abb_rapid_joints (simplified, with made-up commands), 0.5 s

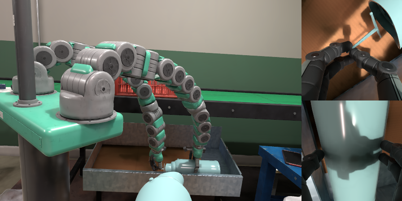R joints -3 34 6 10 32 11 -79, 784 -214 418, 22 23 -95, 69 65 32, 91, tips 0 -55 146, 12 53 146, -12 53 146. L joints -18 33 -9 14 -52 9 171, 635 -38 373, 26 19 -95, -3 -98 -20, 0, tips 0 5 144, 12 -7 146, -12 -1 144. Camera -316 -799 1061, 73 64 -21, 67 -74 6
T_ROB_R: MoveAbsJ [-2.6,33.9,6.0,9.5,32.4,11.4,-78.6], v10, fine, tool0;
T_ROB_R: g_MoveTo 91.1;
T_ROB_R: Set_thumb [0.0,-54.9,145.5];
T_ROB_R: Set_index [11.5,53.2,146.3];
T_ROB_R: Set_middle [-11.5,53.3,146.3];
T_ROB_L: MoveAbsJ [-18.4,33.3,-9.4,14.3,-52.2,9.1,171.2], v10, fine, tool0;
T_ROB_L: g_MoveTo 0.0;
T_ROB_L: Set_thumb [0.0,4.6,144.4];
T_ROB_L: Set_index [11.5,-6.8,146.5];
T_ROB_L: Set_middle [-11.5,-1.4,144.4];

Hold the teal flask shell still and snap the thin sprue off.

T_ROB_R: MoveAbsJ [-3.3,34.2,6.3,9.1,31.3,11.6,-77.2], v10, fine, tool0;
T_ROB_R: g_MoveTo 76.5;
T_ROB_R: Set_thumb [0.0,-51.1,146.7];
T_ROB_R: Set_index [11.5,47.5,147.3];
T_ROB_R: Set_middle [-11.5,47.7,147.3];
T_ROB_L: MoveAbsJ [-22.5,33.0,-6.5,14.9,-53.8,8.3,172.1], v40, fine, tool0;
T_ROB_L: Set_thumb [0.0,-4.7,140.2];
T_ROB_L: Set_index [11.5,5.2,141.5];
T_ROB_L: Set_middle [-11.5,3.7,142.2];
